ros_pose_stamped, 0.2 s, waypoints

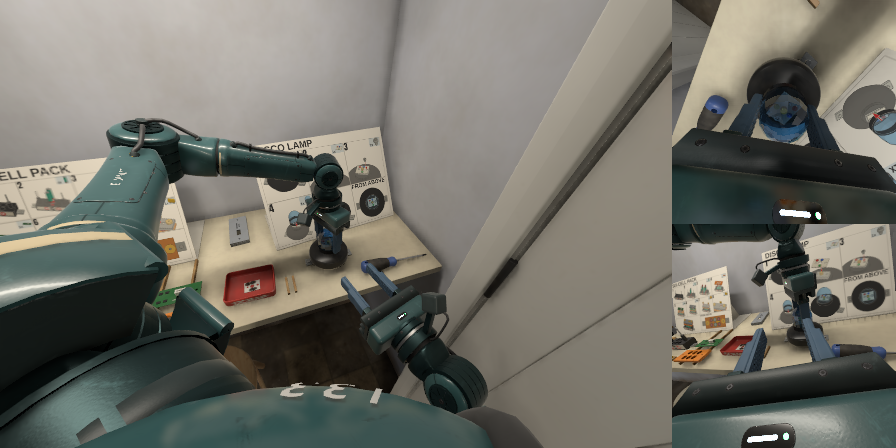R 344 154 140, 41 91 0, 91 -41 0, 50. L 451 304 66, -1 1 -100, 23 97 0, 58. Base. Head 33 40. Camera 100 47 495, 64 42 -64, 55 -83 0
right_pose: {position: {x: 0.3444, y: 0.1542, z: 0.1398}, orientation: {x: -0.594, y: -0.383, z: -0.593, w: 0.385}}
right_gripper: {position: 0.0498}
left_pose: {position: {x: 0.4512, y: 0.3044, z: 0.0662}, orientation: {x: -0.117, y: -0.993, z: -0.002, w: 0.003}}
left_gripper: {position: 0.0575}
base: {forward: 0.0000, left: 0.0000, turn_left: 0.000}
head: {pan: 0.583, tilt: 0.699}

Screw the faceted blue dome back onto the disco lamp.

right_pose: {position: {x: 0.3447, y: 0.1541, z: 0.1396}, orientation: {x: -0.594, y: -0.383, z: -0.594, w: 0.385}}
left_pose: {position: {x: 0.4526, y: 0.3042, z: 0.0662}, orientation: {x: -0.357, y: -0.934, z: 0.000, w: 0.000}}
left_gripper: {position: 0.0477}
base: {forward: 0.0001, left: -0.0001, turn_left: 0.000}
